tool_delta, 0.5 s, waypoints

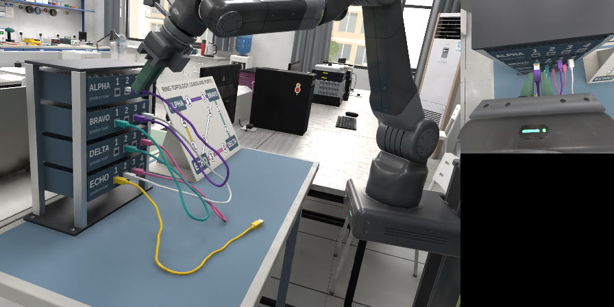R -171 115 773, -53 82 20, 36 0 93, 13. Camera 414, 3 29 96, 99 -11 0

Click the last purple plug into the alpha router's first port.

R506498518500500500487
